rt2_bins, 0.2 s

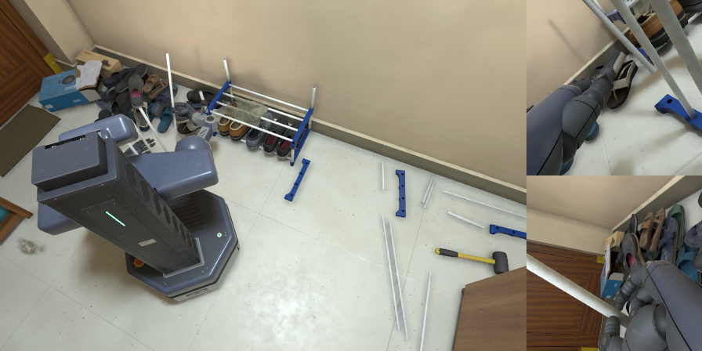R 639 -123 362, 24 94 24, 92 -14 -36, 0, tips 18 36 105, 19 57 106, 7 45 63, -10 43 56, -22 42 51. L 532 109 153, 19 -29 -94, -54 76 -35, 29, tips 56 -104 75, 27 -142 100, 4 -153 102, -17 -145 97, -40 -123 85. Base. Camera -563 -303 1586, 47 -11 -88, -32 -95 -5

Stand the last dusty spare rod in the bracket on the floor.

0 130 133 114 130 129 132 255 128 128 128 128 128 128 128 128 128 128 128 128 128 128 128 124 125 105 132 128 122 178 128 128 128 128 128 128 128 128 128 128 128 128 128 128 128 128 128 128
